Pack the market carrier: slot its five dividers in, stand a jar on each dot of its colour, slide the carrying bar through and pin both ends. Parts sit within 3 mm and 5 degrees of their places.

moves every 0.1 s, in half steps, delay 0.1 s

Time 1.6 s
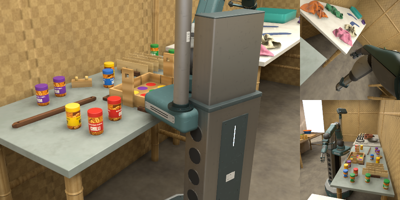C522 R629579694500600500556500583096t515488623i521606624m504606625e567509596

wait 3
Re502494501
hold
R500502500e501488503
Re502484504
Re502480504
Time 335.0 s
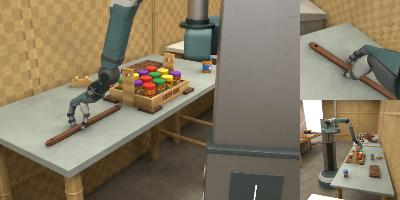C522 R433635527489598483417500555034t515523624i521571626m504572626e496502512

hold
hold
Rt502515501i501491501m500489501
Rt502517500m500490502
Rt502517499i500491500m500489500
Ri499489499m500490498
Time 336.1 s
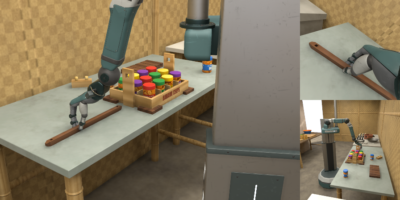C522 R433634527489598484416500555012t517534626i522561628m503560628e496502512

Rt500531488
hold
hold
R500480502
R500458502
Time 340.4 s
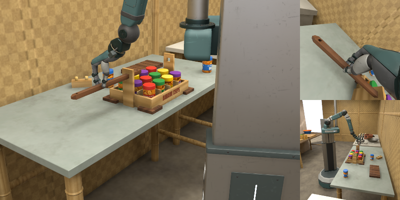C522 R453602552496600501414496551012t516535626i521562628m502561629e511469523

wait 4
R503500505
hold
hold
R503498503
hold
R506498507
R517498521503500497500
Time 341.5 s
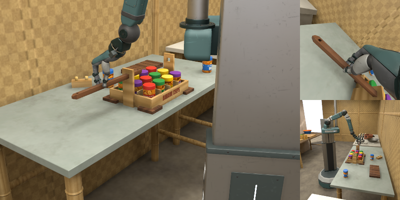C522 R453602552496600501414496552012t516535626i521562628m502561629e511469524

R529498539507500494500
R540498552509500494500
R547498561510500492500
R547500565510500492500
R545500566511502493500
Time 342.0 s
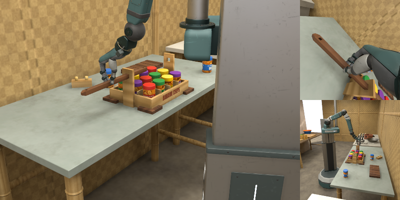C522 R462602564501600507414497551012t516535626i521562628m502561629e516468530

R541498556509502494500
R532498544507500494500
R520498526505500497500
hold
hold
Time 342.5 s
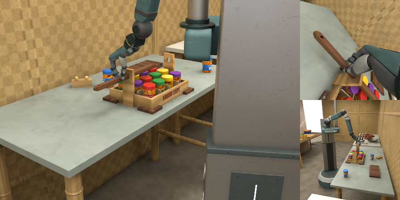C522 R469602574504599513414497551012t516535626i521563628m502561629e519468535

hold
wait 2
Rt497505498i499490497m501487494
Rt499502499i500497499m500496498
Rt501500500i500502500m500501500
Rt501500499i500506500m500505500
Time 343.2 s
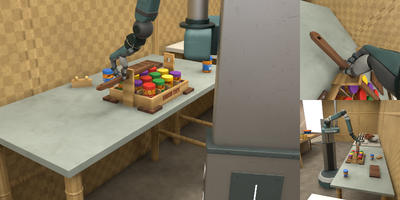C522 R469602575504599513414497551015t515531626i521562628m502561628e519468535

Rt501498499i500507500m500506500
Rt500488498i499512498m501513497
Rt500484499i500513498m502514498
Rt499488499i500509498m502510498
Rt499495500i500503499m501503499
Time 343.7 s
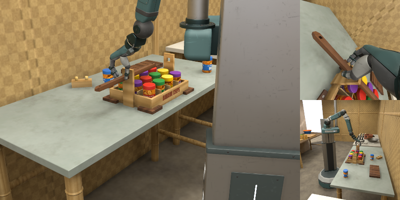C522 R470602575504599513414497551044t516518625i521577626m504577626e519468535

Ri500499500
hold
Rm500499500
R500498500
R502480502
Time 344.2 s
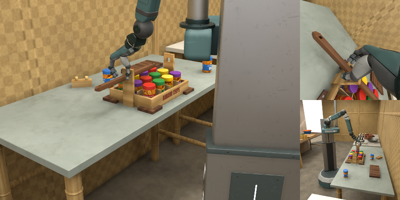C522 R470602575504599513414497551044t515517625i521576626m504576625e519468535

R506460507
R517448523502502500500
R530450542503504497500
R543466562505506495500
R552484575506506492500
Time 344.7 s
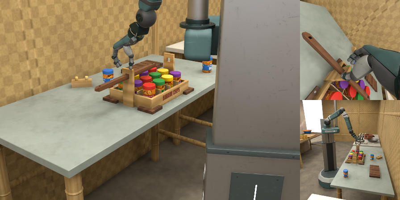C522 R476591583507599515416498554044t515517625i521576626m504576625e526460535

R555494580506506492500
R555498580506506492500
R553502574506504492500
R547510565506504492500
R532520544
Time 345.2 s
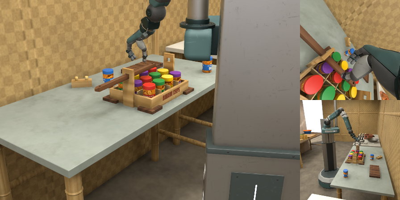C522 R489591603514597520418500557044t515517625i521576626m504576625e533462543

R517526523
R508520506
hold
hold
hold
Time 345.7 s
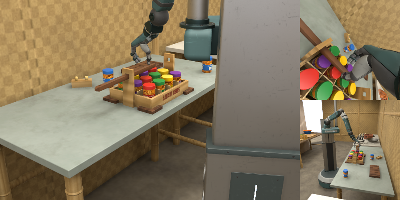C522 R491595605515597521418500558044t515517625i521576626m504576625e534466546

hold
R500500500500500500500
hold
hold
R498500498
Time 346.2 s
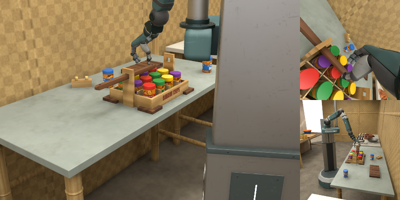C522 R491595605515597521418500558044t515517625i521576626m504576625e534466546

hold
hold
hold
R500512498t500504499i500497499m500499499
R500526498t501514498i500491499m500496499
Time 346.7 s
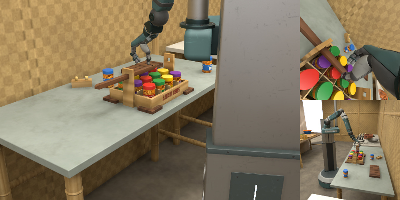C522 R491596605515597521418500558043t515518625i521575625m504576625e533466546

R500534498t500506499i500497500m500498500
R498532500t501514497i500491498m500495499
R500530498t500495501i500502501m500499501
R500524498
R500514500
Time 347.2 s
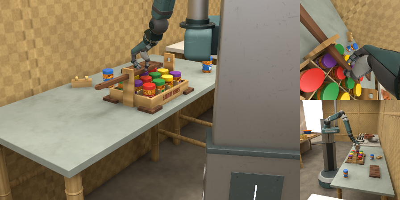C522 R491604605515597521418500558032t516525624i521571626m504572625e531473549

Ri500501500
hold
hold
Rt501515500i500490500m500488500
hold
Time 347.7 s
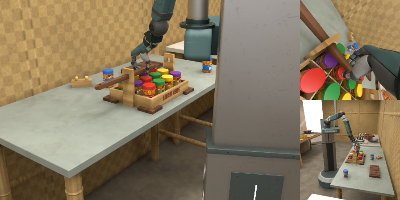C522 R491604605515597521418500558030t516524625i521569626m504570626e531473549

Ri500490500m500489499
Ri500494499m500494499
Rt500508499i500492499m500491498
Rt500512497i500489498m500489497
Rt501517495i500487497m501487496
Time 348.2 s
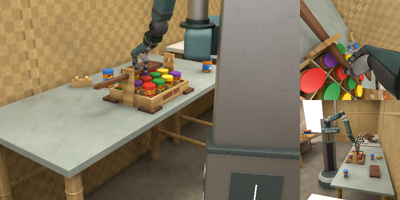C522 R491604605515597521418500558013t516531626i521560626m504559626e531473549

Rt500519494i499486496m501487495
Rt500521493i499486494m501488493
Rt499524492i499489495m501490493
hold
hold
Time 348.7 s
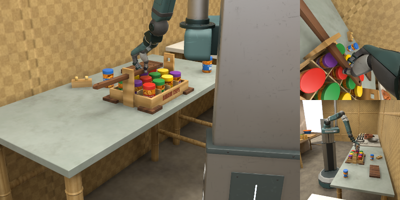C522 R491604605515597521418500558012t516531626i522559626m505558625e531473549

R510498516501498496500
R522496534504494491500
R529496547506494488500
R532498552506494490500
R537498553506496492500
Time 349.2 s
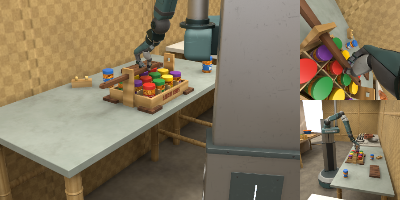C522 R496604614521595525416504555012t516531626i522559626m505558625e535475552

R538500551509498494500
R538500549509500494500
R535500547507500494500
R529500539507500496500
R523500528505500497500
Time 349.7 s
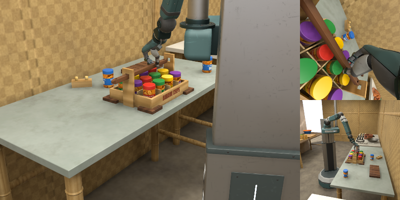C522 R505604627525592531416504555012t516531626i522559626m505558625e540478556

R517500523505498497500
R517500523505498497500
R521500528505500497500
R523500532505500497500
R523500532505500497500
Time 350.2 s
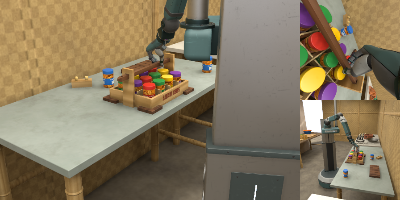C522 R510604634527590535416505554012t516531626i522559626m505558625e543480558

R523500528505500497500
R514500515
hold
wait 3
Rt498503499i499500500m499500500
Rt499500500i500499500m500499500
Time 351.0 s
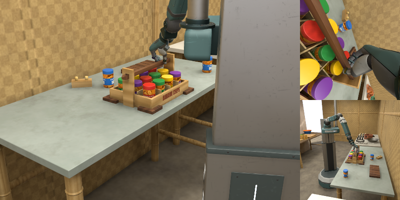C522 R513604637529589537416505555012t516531626i522559626m505558625e544481560

Rt500498500i500502500m500502500
Rt501497500i501503500m501503500
Rt500491499i500510499m500510499
Rt499486498i500516499m500516499
Rt499490499i499513500m499513500
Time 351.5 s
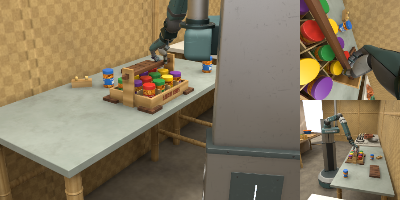C522 R513604637529588537416505554027t516524626i522566625m505566625e544481560

Rt499495499i499507500
Rt500500499
Rt500501500
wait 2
R500488500
R500468500
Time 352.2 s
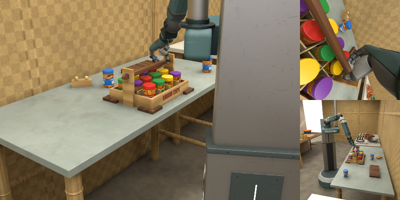C522 R513604637529588537416505554044t515518624i521576625m504576625e544481559

R492450502498502502500
R476440503493506506500
R468444503491508506500
R468460505492508508500
R478476503495506505500
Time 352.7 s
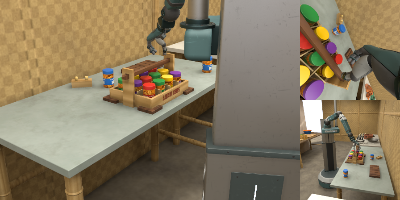C522 R508591638526591532418504557044t515518625i521576625m504576625e544473556

hold
R498498500
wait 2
Rt500499500i500501500m500499500
Rt500493501i499508502m500491497
Rt500482501i497519501m500475479
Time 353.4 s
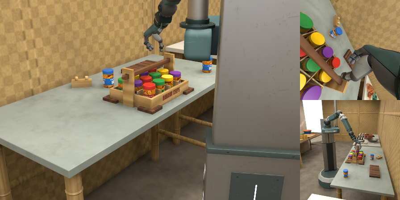C522 R506589638525592530419503559044t515517625i521577625m504575625e543472555

Rt500475499i495524499m501470459
Rt500478498i495520497m502479460
hold
Rm501499489
Rm500501494
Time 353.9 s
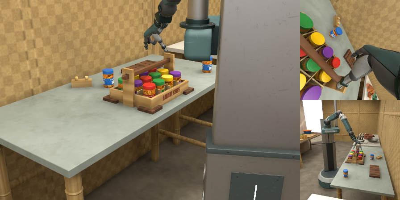C522 R506589638525592530419503559070t515489623i515605624m506543579e543472555

Rt500499500
Rm500500498 B501500501
B507500507
R500500500 B517500517
B529501531
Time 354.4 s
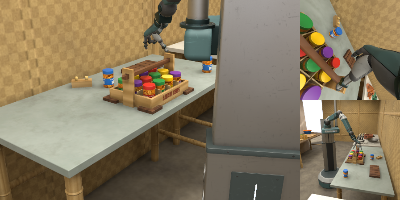C522 R505588639525592530419503558072t515488623i515606624m506544574e543472558

R496504503498500500500 B540502545
B550503554
R498500500 B557504559
B563504564
B566505566
